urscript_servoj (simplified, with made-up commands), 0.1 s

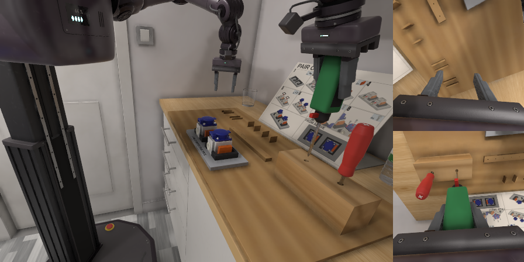R joints 108 6 -115 51 -63 23 112, 700 -38 249, 29 18 -94, -50 87 1, 42. L joints 124 57 -135 104 -74 9 -139, 464 355 151, 0 9 -100, -100 2 0, 60. Torso joints 837. Base. Camera 512 -476 317, -17 90 -41, 98 21 5
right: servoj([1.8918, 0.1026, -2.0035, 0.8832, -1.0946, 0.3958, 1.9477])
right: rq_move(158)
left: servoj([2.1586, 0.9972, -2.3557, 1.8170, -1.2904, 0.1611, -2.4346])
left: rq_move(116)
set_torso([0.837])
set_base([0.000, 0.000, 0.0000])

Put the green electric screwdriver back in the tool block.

right: servoj([1.8777, 0.1091, -1.9997, 0.8942, -1.0842, 0.3788, 1.9516])
right: rq_move(181)
left: servoj([2.1596, 0.9988, -2.3559, 1.8194, -1.2909, 0.1600, -2.4336])
set_base([0.000, 0.000, 0.0001])
